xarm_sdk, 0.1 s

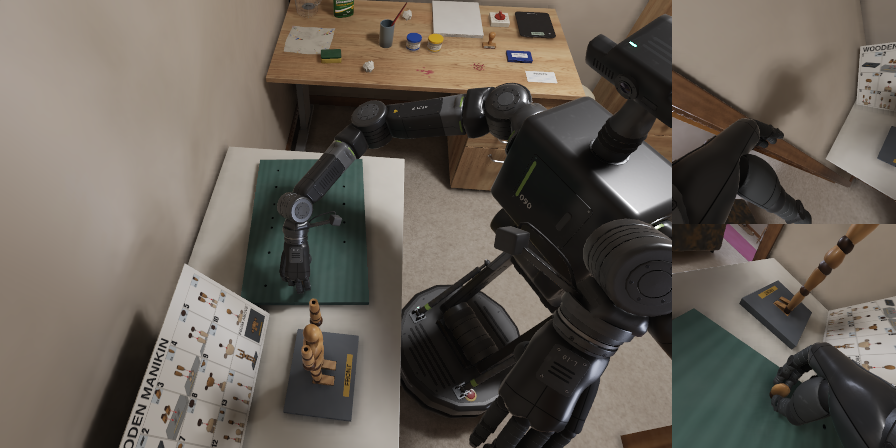R 543 -206 42, 2 4 -100, 42 91 4, 9, tips 15 35 124, 24 59 125, 7 58 125, -10 41 61, -22 40 55. L 434 264 527, 0 0 -100, -87 -50 0, 96, tips 15 12 123, 21 -106 124, 4 -106 125, -13 -107 122, -28 -104 102. Base. Camera 649 271 1050, -22 -51 -83, -91 41 -1
right.set_servo_cartesian([542.7, -206.2, 42.4, 177.7, 0.0, 155.2])
right.set_gripper_position(81)
right.move_thumb(15.2, 34.5, 124.3)
right.move_index(23.9, 59.4, 125.0)
right.move_middle(6.6, 57.9, 125.4)
right.move_ring(-10.0, 41.3, 60.8)
right.move_little(-21.7, 40.4, 55.2)
left.set_servo_cartesian([434.2, 263.6, 526.8, 179.9, 0.1, -60.0])
left.set_gripper_position(850)
left.move_thumb(15.1, 12.0, 123.1)
left.move_index(21.1, -105.6, 124.2)
left.move_middle(4.0, -106.2, 125.3)
left.move_ring(-12.5, -106.9, 121.5)
left.move_little(-28.1, -104.4, 102.2)
base.move(0.0, 0.0, 0.0)

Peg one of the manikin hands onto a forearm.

right.set_servo_cartesian([542.3, -206.1, 50.2, 177.7, 0.0, 155.2])
right.set_gripper_position(0)
right.move_thumb(15.9, 38.7, 123.5)
right.move_index(23.6, 57.7, 124.6)
right.move_middle(6.5, 56.6, 124.5)
right.move_ring(-10.0, 41.4, 60.6)
right.move_little(-20.8, 39.6, 55.8)
base.move(0.0, 0.1, 0.0)
